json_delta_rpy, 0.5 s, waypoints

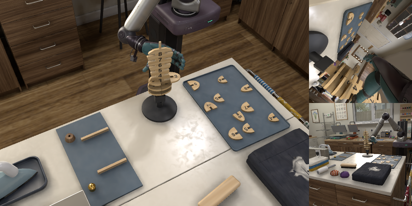R 416 -349 1067, 95 -32 -2, 32 94 -8, 96, tips 15 -29 113, 21 123 113, 4 125 113, -13 125 110, -29 118 91. Base. Camera 1198 -876 1950, -56 35 -75, 51 86 1

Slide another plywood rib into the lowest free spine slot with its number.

{"arm": {"position": {"x": 33.7, "y": -16.4, "z": -1.3}, "rotation": {"roll": 1.5, "pitch": -0.5, "yaw": 0.0}, "thumb": {"thumb_x": -0.3, "thumb_y": 3.2, "thumb_z": 1.9}, "index": {"index_x": 0.0, "index_y": -4.3, "index_z": 3.6}, "middle": {"middle_x": 0.0, "middle_y": -5.7, "middle_z": 4.4}, "ring": {"ring_x": 0.0, "ring_y": -4.8, "ring_z": 3.8}, "little": {"little_x": 0.8, "little_y": -1.4, "little_z": 1.4}}, "base": {"forward": 0.0, "left": 0.6, "turn_left": 0.0}}
